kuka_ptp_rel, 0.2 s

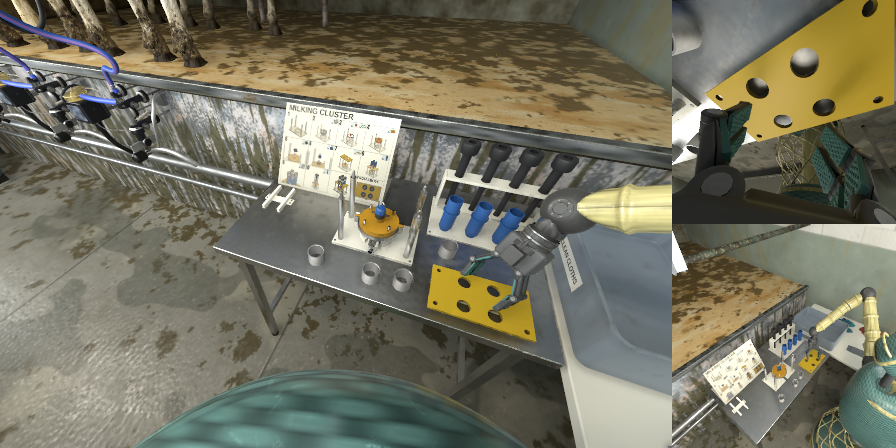R joints 155 55 5 130 -46 -51 86, 482 -313 85, -21 37 -91, -87 -49 0, 87. Torso joints 554. Camera 131 6 624, 70 7 -71, 10 -100 0

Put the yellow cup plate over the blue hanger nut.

PTP_REL {A1 -0.97, A2 0.42, A3 0.24, A4 -0.21, A5 -0.38, A6 0.15, A7 -0.75}
